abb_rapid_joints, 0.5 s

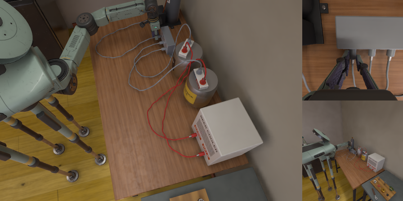R joints -48 93 82 74 -90 -91 -6, 855 103 44, 11 -4 -99, -34 -94 0, 17. Torso joints 554. Base. Camera 279 -676 1100, 24 36 -90, 82 -57 -1
MoveAbsJ [-47.5,93.1,82.5,73.8,-90.3,-91.5,-6.4], vmax, fine, tool0;
g_MoveTo 17.5;
Set_torso [554.1];
Set_base [0.0,0.0,0.0];

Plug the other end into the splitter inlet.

MoveAbsJ [-46.6,92.9,82.1,72.9,-89.5,-90.0,-6.4], vmax, fine, tool0;
g_MoveTo 9.9;
Set_base [0.1,0.0,0.0];
